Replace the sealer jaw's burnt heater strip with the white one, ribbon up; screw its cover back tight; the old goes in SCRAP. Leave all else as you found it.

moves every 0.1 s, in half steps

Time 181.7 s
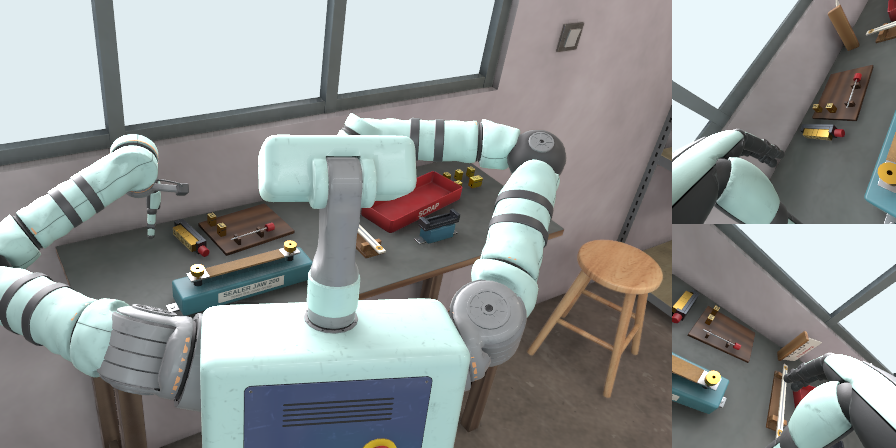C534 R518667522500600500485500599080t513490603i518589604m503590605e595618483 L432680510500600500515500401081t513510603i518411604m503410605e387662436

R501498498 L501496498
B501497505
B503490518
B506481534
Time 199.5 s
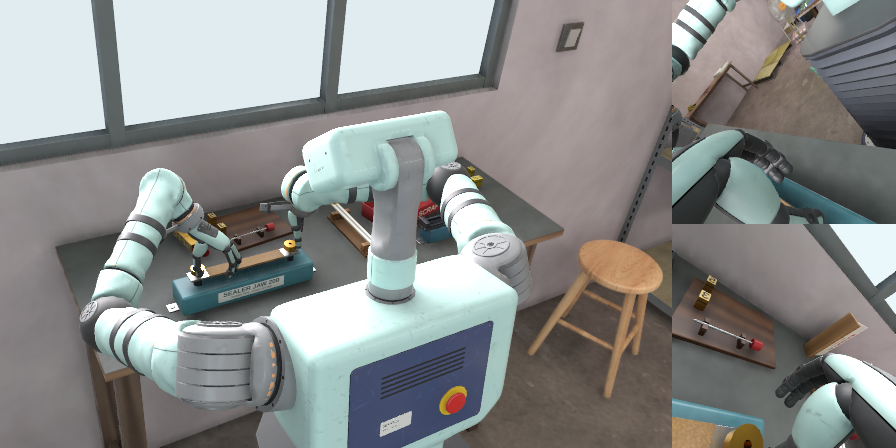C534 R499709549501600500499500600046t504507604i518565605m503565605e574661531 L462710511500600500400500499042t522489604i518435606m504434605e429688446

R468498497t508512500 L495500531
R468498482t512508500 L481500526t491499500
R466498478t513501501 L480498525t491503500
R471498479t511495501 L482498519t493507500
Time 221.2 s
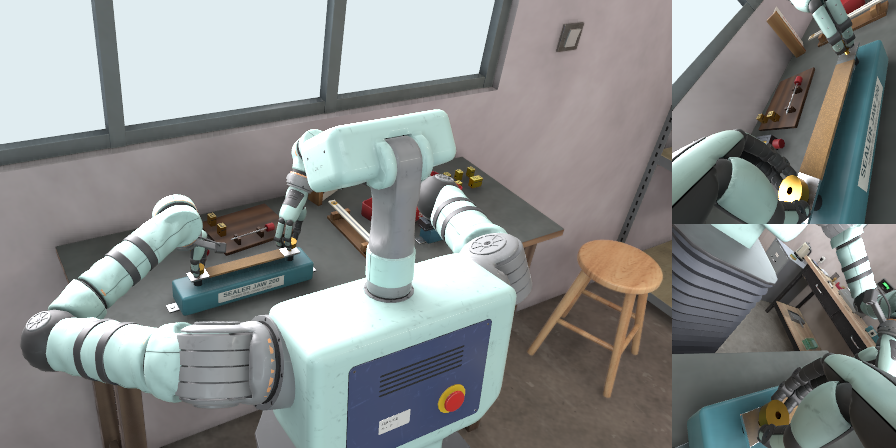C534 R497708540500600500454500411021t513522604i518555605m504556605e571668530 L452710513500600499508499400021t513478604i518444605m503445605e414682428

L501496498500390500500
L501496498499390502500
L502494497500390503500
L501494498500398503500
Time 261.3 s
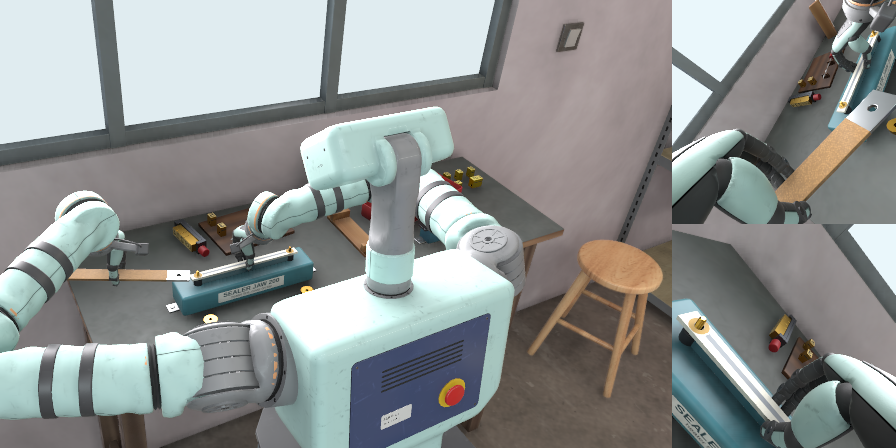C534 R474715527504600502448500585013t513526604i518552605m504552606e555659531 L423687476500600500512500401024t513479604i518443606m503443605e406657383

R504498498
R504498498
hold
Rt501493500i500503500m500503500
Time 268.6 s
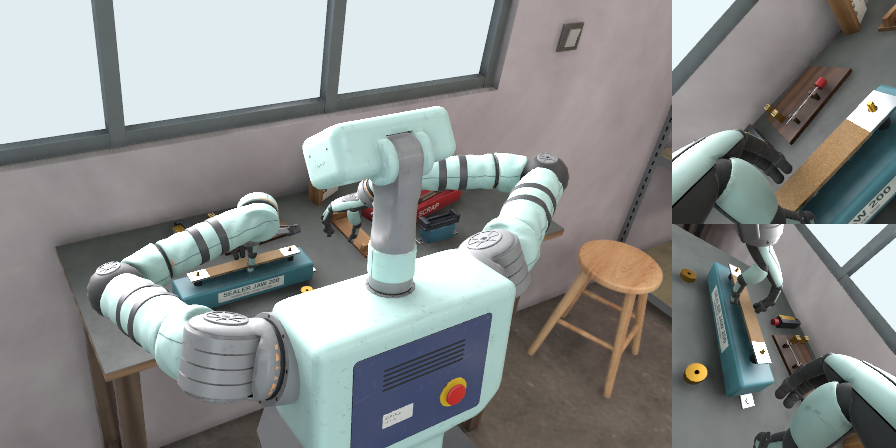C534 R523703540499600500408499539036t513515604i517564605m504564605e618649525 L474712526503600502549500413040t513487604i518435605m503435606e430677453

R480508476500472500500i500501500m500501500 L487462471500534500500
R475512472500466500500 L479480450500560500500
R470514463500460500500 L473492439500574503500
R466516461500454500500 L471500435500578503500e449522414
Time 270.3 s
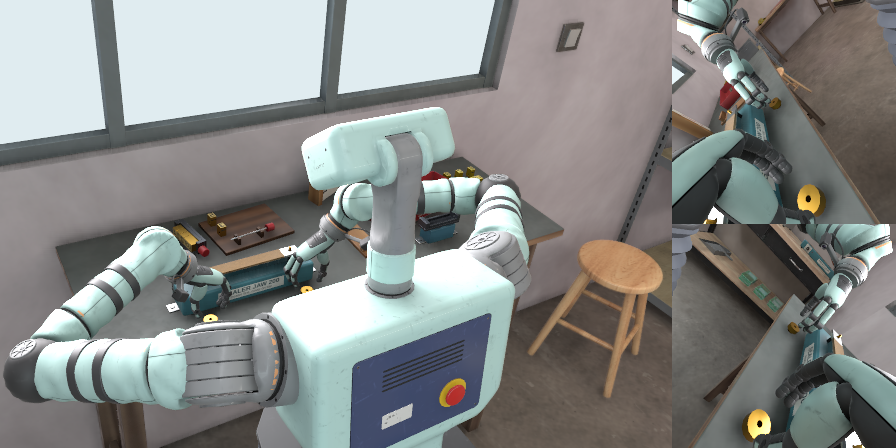C534 R508721523500600500406500465039t513514604i518565605m504565605e601667532 L461721496500600500424501435039t513487604i518435605m503435606e411686416

R501498498
R503498500
R503498500 L502496501
hold
L501498498
hold
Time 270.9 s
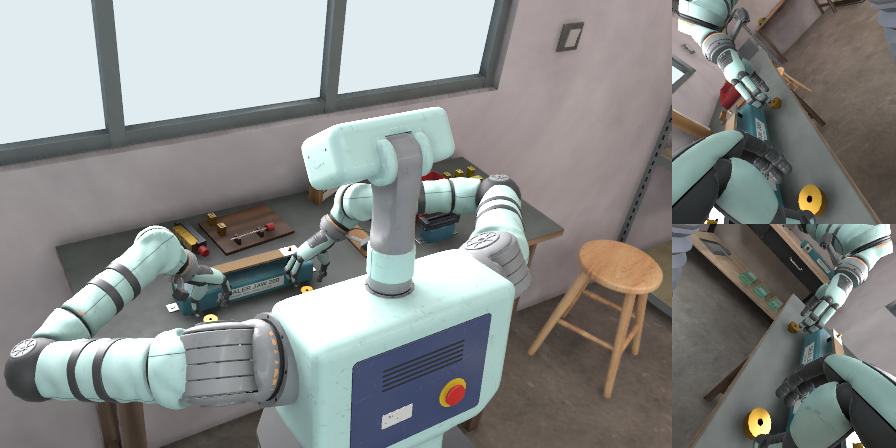C534 R508721523500600500406500465039t513514604i518565605m504565605e601667532 L461721496500600500424501435039t513487604i518435605m503435606e411686417

hold
R501514498 L501514498e508518499
R502532497 L501532498
R502532497 L502532497
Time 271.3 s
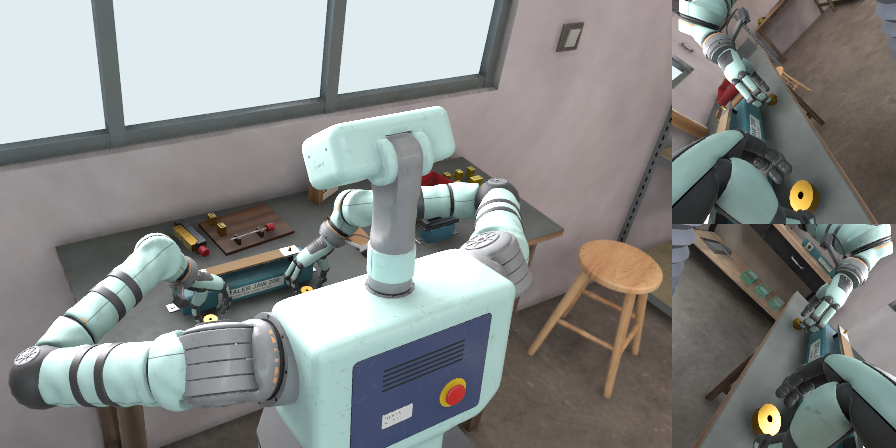C534 R508726523500600500406500465039t513514604i518565605m504565605e601669532 L461726496501600500424501435039t513487604i518435605m503435606e413689416

R500524497 L501524496
R500512497 L501512498
R501502498
hold
hold
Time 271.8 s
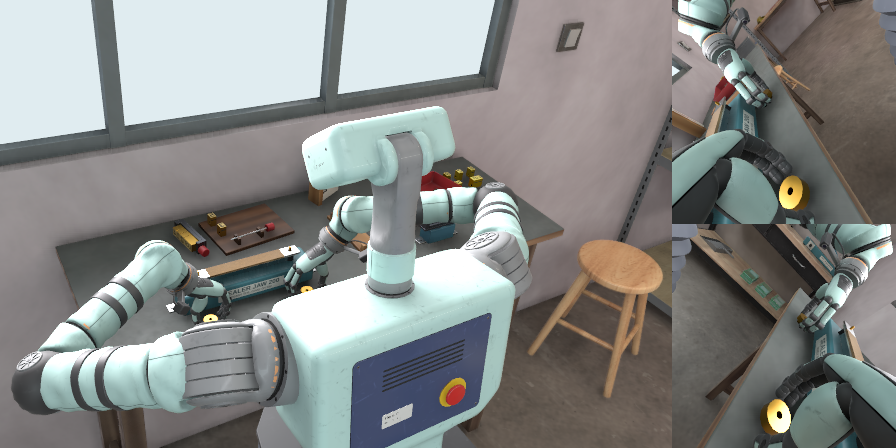C534 R508729523500600500406500465039t513514604i518565605m504565605e601671532 L461728496500600500424501435039t513487604i518435605m503435606e414691415

Rt500503500i500498500m500497500 Lt500497500i500502500m500503500
Rt500505500i500496500m500495500 Lt500495500i500505500m500505500
Ri500496500m500495500 Lm500506500
Rt500504500i500496500m500495500 Lt500496500i500504500m500506500
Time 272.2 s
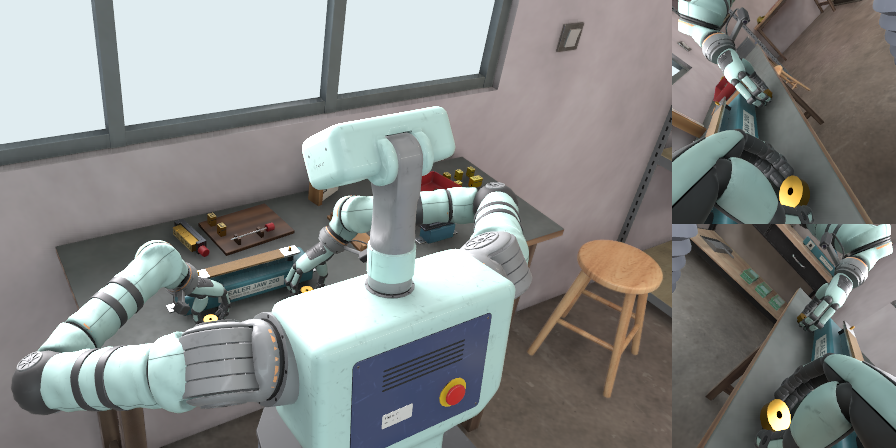C534 R508729523500600500406500465031t513517604i517562605m504561605e601671532 L461728496500600500424501435032t513483604i517439605m503439606e414691415

Rt500503500i500496500m500495500 Lt500496500i500504500m500506500
Rt500503500i500496500m500495500 Li500504500m500506499
Rt500503500i500496500m500495500 Lt500496500i500504500m500506500
Rt500499500i500496500m499500500 Lt500501500i500504500m500501500
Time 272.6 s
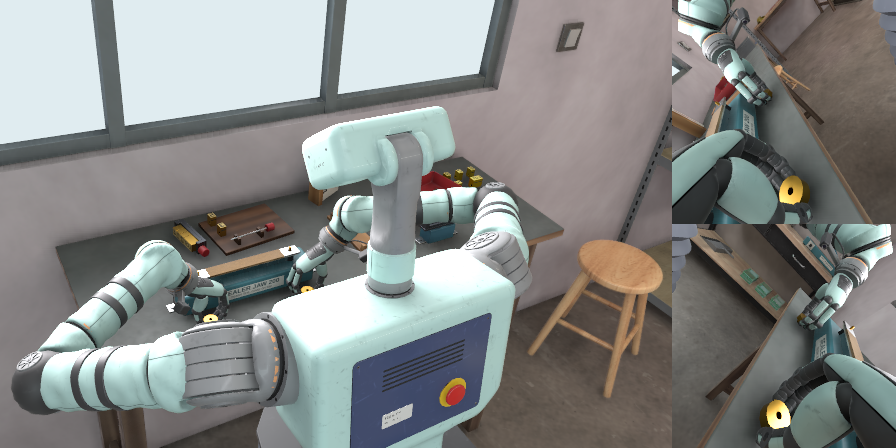C534 R508729523500600500406500465024t513520604i517557605m504556606e601671532 L461728496500600500424501435024t513480605i517443605m503446606e414691415

Ri500496500 Lt500499500i501500500
Rt500503500i500499500m500498499 L500498497t500493499i500502500m500502499
Rt501509499i500498499m501496499 Lt501487497i500505498m500504498
Rt501510498i500498499 Lt501485496i499508498m501505498
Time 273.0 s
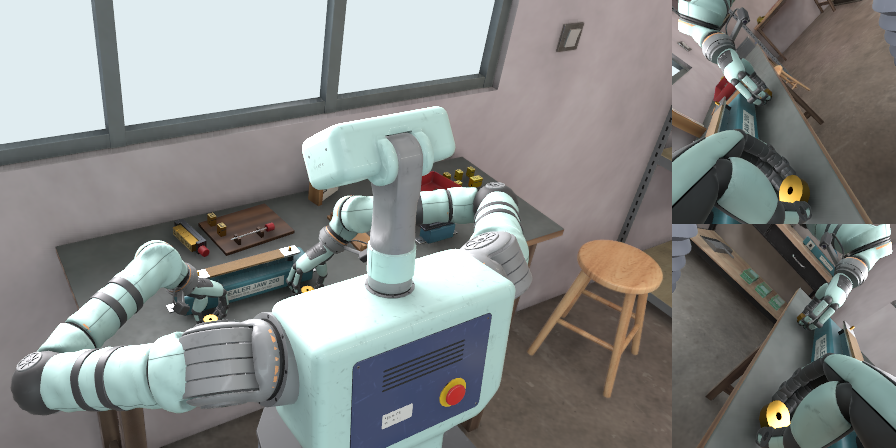C534 R508729523500600500406500465023t513520604i518556605m503555605e601671532 L461728496500600500424501435022t513479604i518444605m503446605e413691415

Rt500507498 Lt501487497
Rt500507498i500496499m500496499 Lt500491498i500506499
Rt500508498i500495498
Ri500495499
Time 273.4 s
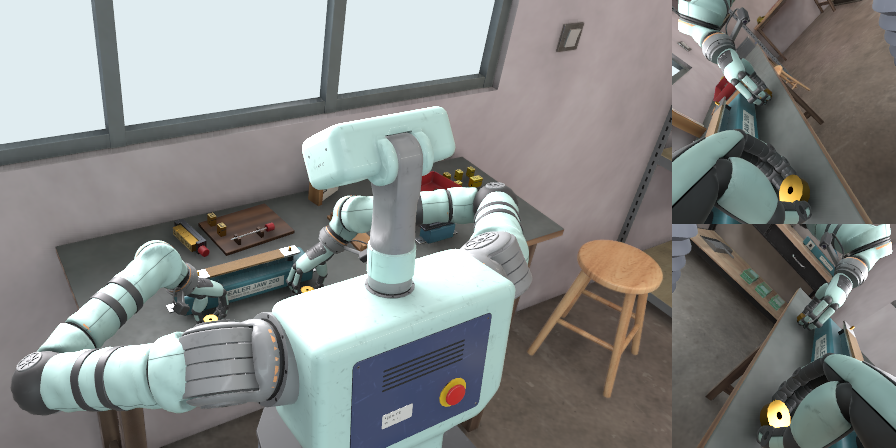C534 R508729523500600500406500465022t513521604i518555605m504555605e601671532 L461728496500600500424501435022t513479604i518444605m504446605e414691415

Rt501509498i500495499m500495498
R501496498 L501496498
R501492498 L501494498
R501482498 L501482498
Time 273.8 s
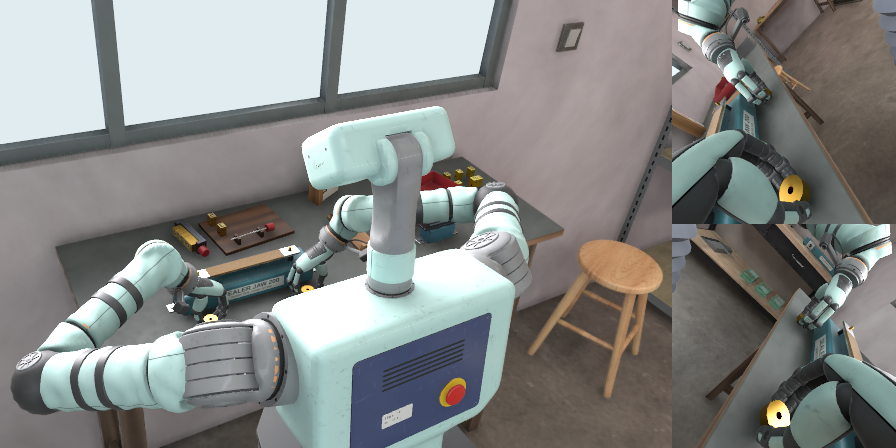C534 R508728523500600500406500465022t513521604i518555605m503555605e601671532 L461728496501600500424501435022t513479604i518444605m504446605e413691415

R500468500 L501466498
R500444500t500510498 L500442500
R498422503t500511498i499494499 L498420503500498500500
R491410513500508500500t500512497i499493498m500495498 L492410514500492500500
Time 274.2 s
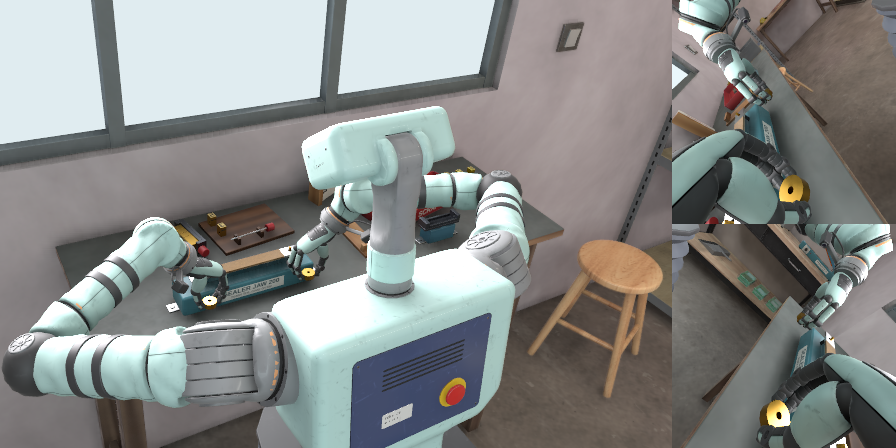C534 R508715524500600500406500466021t513521604i518555605m503555605e601664532 L460714497500600500425500434022t513479604i518444605m504446605e411684417

R482410524500520500500t500513497m500494498 L486412529500480500500t501488497i499507498m500506498
R469436547500538500500 L475438551500462500500t501487497i499508498
R457466563500552500500e467472508 L465466569500448500500i499509497
R461486558500548500500e465482507 L469486564500452500500t501486496
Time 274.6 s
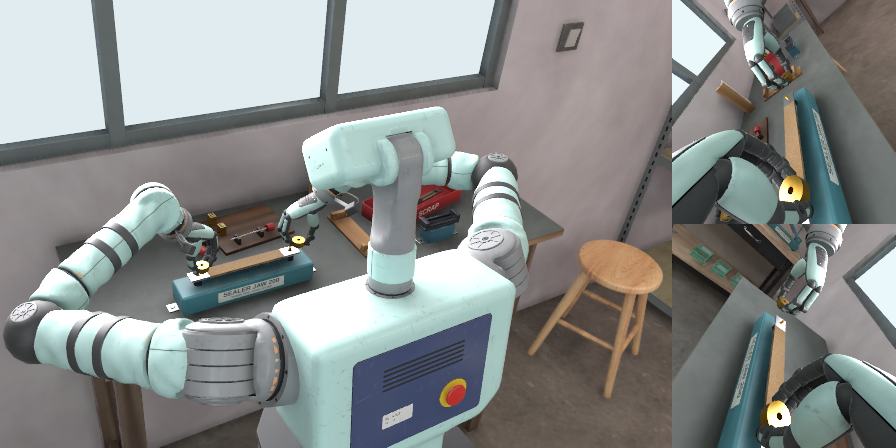C534 R500703535500600499400500496021t513521604i517555605m503555605e597656534 L454703509500600500448500415021t514479604i518444605m504446605e410674424

R471494543502536501500 L477494545502466501500
R486496519502520501500 L490496520502482501500i499508498
hold
L502496497
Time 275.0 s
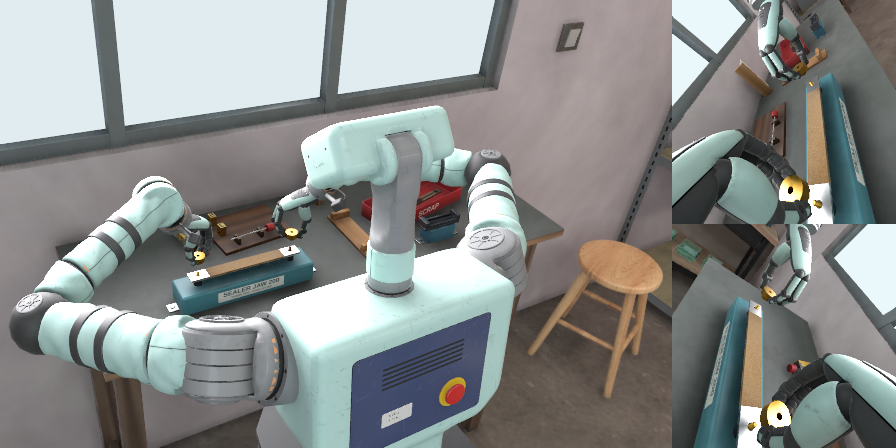C534 R497703540500600500400500508021t513521604i517555605m503555605e594654534 L452703513500600500458500409021t514478604i518444605m504446605e411673427

R501498498 L500498497502500501500
hold
hold
R500508497 L501508498
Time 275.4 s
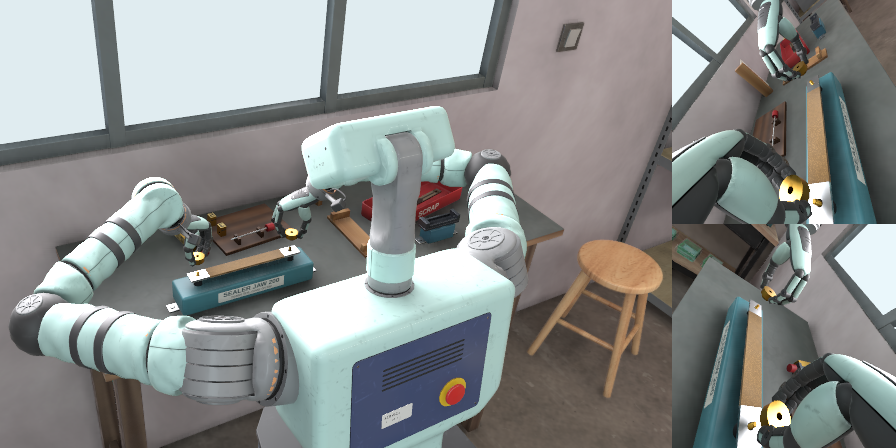C534 R497703540500600500400500508021t513521604i517555605m503555605e594654534 L452703513500600501458500409021t514478604i518444605m503446605e411673427

R501518496 L501516498
R500520497 L500518497
R500516497 L500516497
R500510497 L500510497
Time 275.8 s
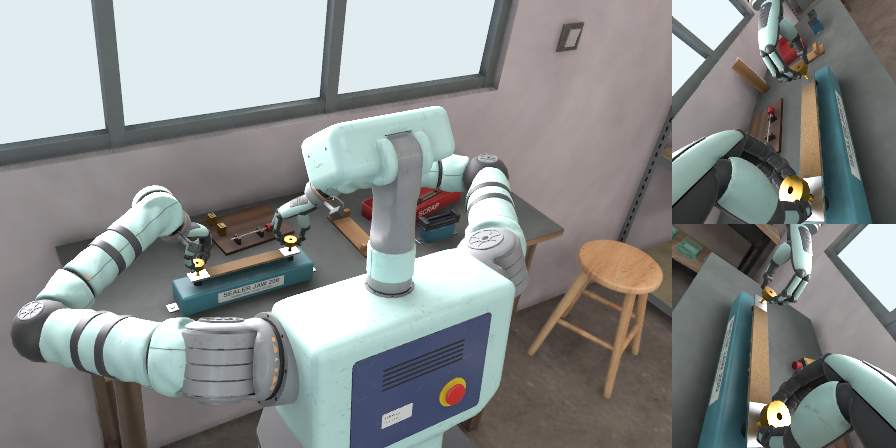C534 R497708540500600500400500508021t513521604i517555605m503555605e593657535 L451707513500600501458500409021t514478604i518444605m503446605e412676426

Lt500487497
hold
hold
hold
R501498498 L501498498
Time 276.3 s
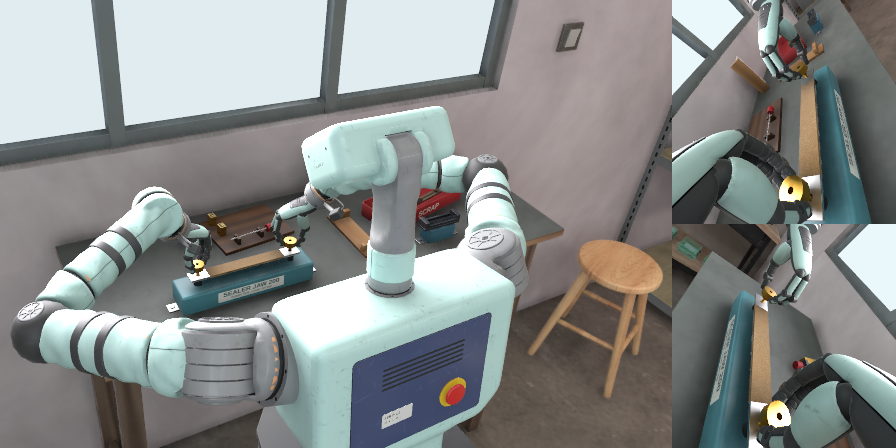C534 R497708539500600500400500508021t513521604i517555605m503555605e593657535 L451708513500600501458500409021t514479604i518444605m503446605e412676426

R503500500 L504502498
R504502498 L504504498
R502502497 L501502498
R501502498 L500502497
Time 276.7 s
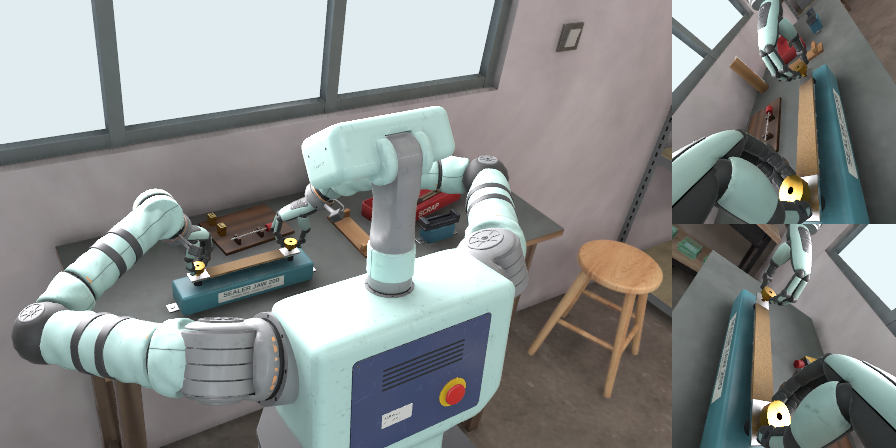C534 R497709540500600500400500508021t513521604i517555605m503555605e593658535 L452709513500600501458500409021t514479604i518444605m503446605e412677426

R501502498500506500500 L501504498500504500500
R501502498500534500500 L501502498500532500500e507514510
R501498498501562498500 L501498498500564500500
R500498500500576500500 L501498498500578500500
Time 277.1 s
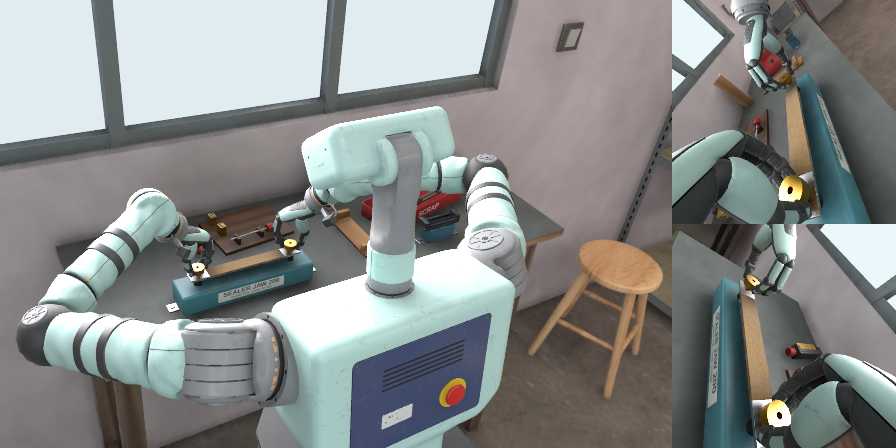C534 R497710539500600500405500532021t513521604i517555605m503555605e592657535 L452710513500600500437500422021t514479604i518444605m503446605e413679428

R500498500502580501500 L501498498500578500500t499487496
R501498498500580500500 L501498498500578500500
R500498500500574500500 L500498500500574500500
R502496501502546501500 L500496500502546501500
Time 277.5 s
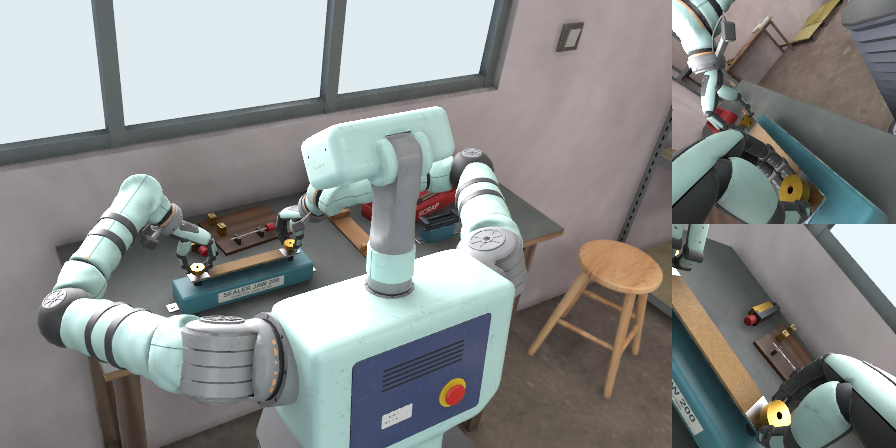C534 R497710540500600500434500575021t513521604i518555605m503555605e584655535 L451710513501600500407501464021t514478604i518444605m503446605e418678438

hold
hold
hold
R501498498498498499500t500507498i500497499m500497499 L501498498499496502500t499494499i500505499m500503499
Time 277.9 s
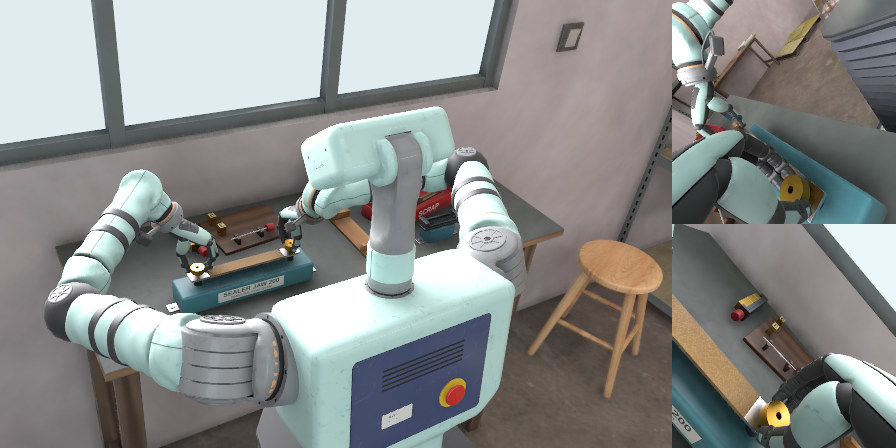C534 R497710540500600501444499583021t513521604i518555605m503555605e583654536 L451710513501600501403501477021t514478604i518444605m503446605e418677439

R501498498498494499500t499500500i500499500m500499500 L501498498499494502500t500499500i500501500m500501500
R501498498500492500500t500499500i500501500m500501500 L501498498500492500500t500501500i500499500m500499500
R501498498499494502500t500499500i500502500m500502500 L501498498500492500500t500501500i500498500m500498500
R501498498499494502500t500498500i500502500m500503500 L500498497500492500500t500502500i500498500m500497500
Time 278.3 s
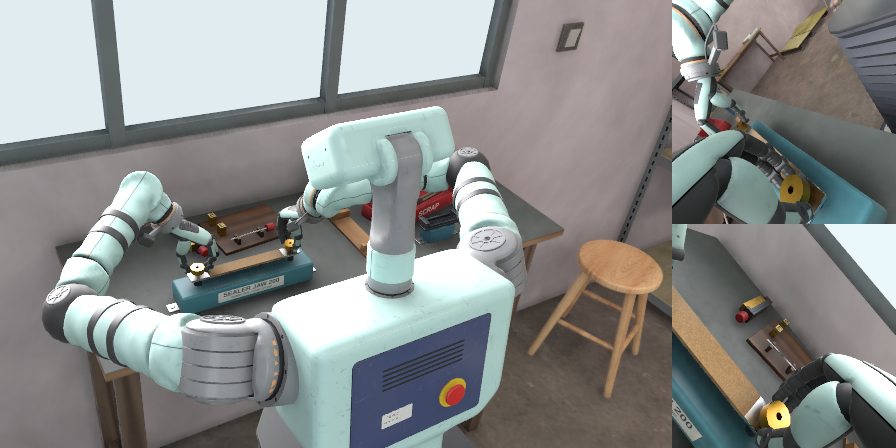C534 R497710540500600500441500580025t513519604i518557605m503556605e584655536 L452710513500600500404500471025t514480604i518442606m503444606e418678439

R503498500500488500500t500498500i500503500m500503500 L501498498500488500500t500502500i500497500m500497500
R504496498500468500500t500493500i500507500m500509500 L501496498500468500500t499507500i500493500m500490500
R505496496500444500500t500494500i500507500 L502496497500444500500t499505500
R504496495500426500500t500497500 L504496498502426501500t499504500e482508457
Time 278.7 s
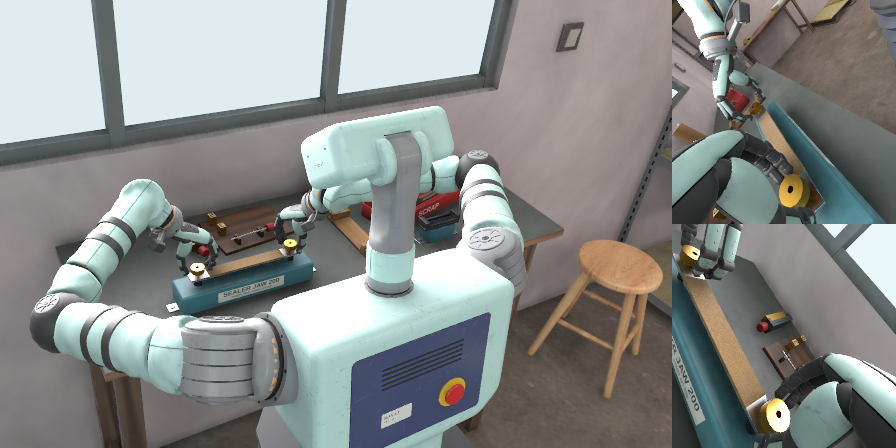C534 R497710540501600500418500558038t513513605i518564605m503565605e589656535 L452710513500600500418500443038t514486604i518435606m503435606e415678433

R502496497500416500500m501502500 L504496498502416501500
R501496498499412502500i500501500 L501496498500412500500t499501500
R501498498499412502500 L501498498500412500500
R502496501499412502500 L501498498501412498500
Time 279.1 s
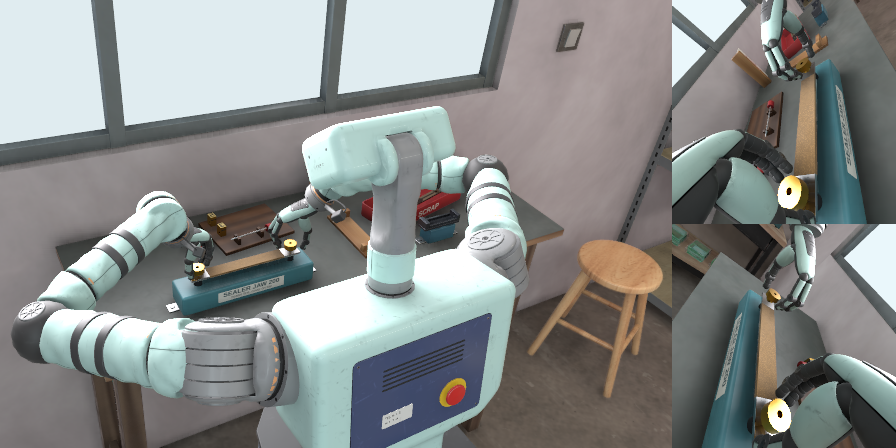C534 R497710540500600500400500496039t513513604i518565605m504566605e593658535 L452710513499600500471500404040t513487604i518434606m503434606e412676426

R500496500499418502500 L500496500501412498500e504496515
R500496497500448503500 L502496501500410500500
L502496501500416500500
L501494498502448501500
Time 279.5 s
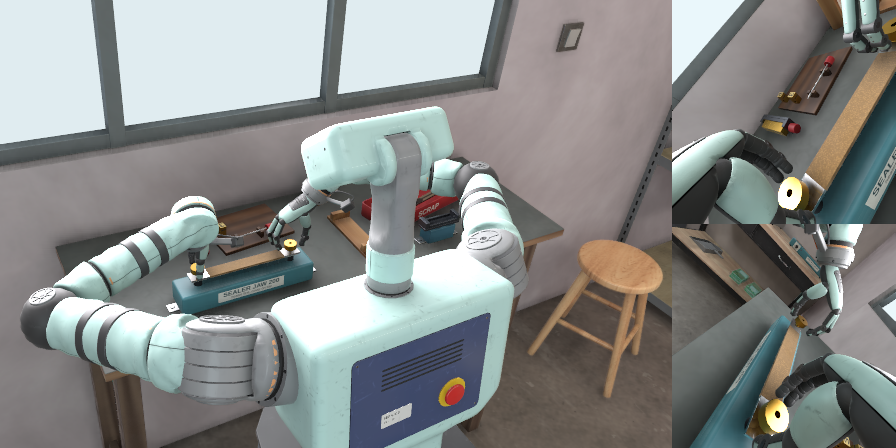C534 R497710540499600500406499465039t513513604i518565605m504566605e590662535 L452710514500600500532500405040t513487604i518434606m503434606e413675432

R502498497501500498500
hold
L500498497500500500500
hold
